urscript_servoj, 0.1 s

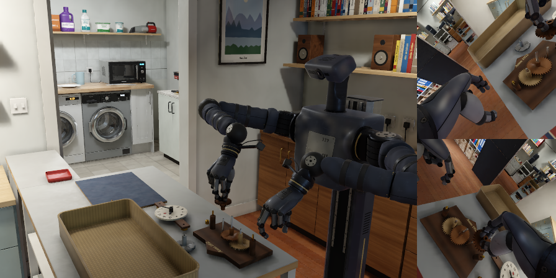R joints 102 36 -99 115 66 -65 63, 515 -49 158, 0 0 -100, 91 41 0, 6, tips 14 35 124, 24 54 126, 6 58 125, -10 42 56, -22 41 51. L joints 84 58 -83 126 56 -74 62, 496 180 132, 1 0 -100, -98 18 -1, 52, tips 15 -13 124, 24 -80 126, 6 -81 125, -10 -40 66, -21 -39 60. Torso joints 640. Base. Camera 1219 914 666, -54 -81 -25, -83 55 1
servoj([1.7862, 0.6331, -1.7248, 2.0128, 1.1527, -1.1268, 1.0935]) # right
rq_move(240) # right
set_thumb([0.014, 0.035, 0.124]) # right
set_index([0.024, 0.054, 0.126]) # right
set_middle([0.006, 0.058, 0.125]) # right
set_ring([-0.010, 0.042, 0.056]) # right
set_little([-0.022, 0.041, 0.051]) # right
servoj([1.4697, 1.0064, -1.4483, 2.2045, 0.9840, -1.2932, 1.0755]) # left
rq_move(116) # left
set_thumb([0.015, -0.013, 0.124]) # left
set_index([0.024, -0.080, 0.126]) # left
set_middle([0.006, -0.081, 0.125]) # left
set_ring([-0.010, -0.040, 0.066]) # left
set_little([-0.021, -0.039, 0.060]) # left
set_torso([0.640])
set_base([0.000, 0.000, 0.0000])

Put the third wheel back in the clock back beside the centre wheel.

servoj([1.7455, 0.6333, -1.7450, 2.0191, 1.0894, -1.0997, 1.1146]) # right
rq_move(255) # right
set_thumb([0.016, 0.044, 0.122]) # right
set_index([0.022, 0.048, 0.124]) # right
set_middle([0.006, 0.054, 0.123]) # right
set_ring([-0.010, 0.042, 0.057]) # right
set_little([-0.021, 0.041, 0.051]) # right
servoj([1.4773, 1.0664, -1.4554, 2.2113, 1.0036, -1.2741, 1.0454]) # left
set_torso([0.639])
set_base([0.000, 0.000, 0.0001])
